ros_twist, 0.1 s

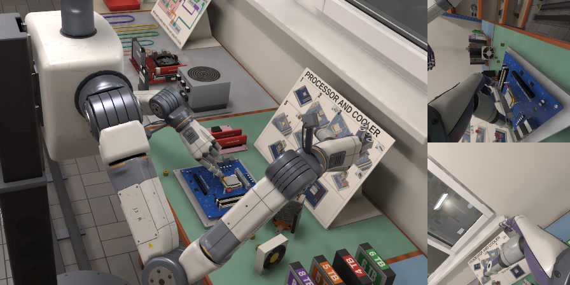R 499 -393 410, 46 88 -10, 89 -46 -1, 96, tips 15 -12 123, 21 106 124, 4 106 125, -13 107 122, -28 104 102. L 402 -42 80, 67 -6 -74, 8 100 0, 60, tips 15 4 125, 15 -96 127, 6 -45 63, -11 -42 56, -22 -42 51. Camera -166 -1168 1008, 37 74 -56, 92 -39 8

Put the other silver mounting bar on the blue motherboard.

right_twist: {linear: {x: 0.000, y: 0.000, z: 0.000}, angular: {x: 0.00, y: 0.00, z: 0.00}}
right_gripper: {position: 0.096}
right_thumb: {thumb_x: 0.000, thumb_y: 0.000, thumb_z: 0.000}
right_index: {index_x: 0.000, index_y: 0.000, index_z: 0.000}
right_middle: {middle_x: 0.000, middle_y: 0.000, middle_z: 0.000}
right_ring: {ring_x: 0.000, ring_y: 0.000, ring_z: 0.000}
right_little: {little_x: 0.000, little_y: 0.000, little_z: 0.000}
left_twist: {linear: {x: 0.012, y: -0.054, z: -0.050}, angular: {x: 0.01, y: 0.00, z: 0.12}}
left_gripper: {position: 0.045}
left_thumb: {thumb_x: 0.000, thumb_y: 0.000, thumb_z: 0.000}
left_index: {index_x: 0.000, index_y: 0.000, index_z: 0.000}
left_middle: {middle_x: 0.000, middle_y: 0.000, middle_z: 0.000}
left_ring: {ring_x: 0.000, ring_y: 0.000, ring_z: 0.000}
left_little: {little_x: 0.000, little_y: 0.000, little_z: 0.000}
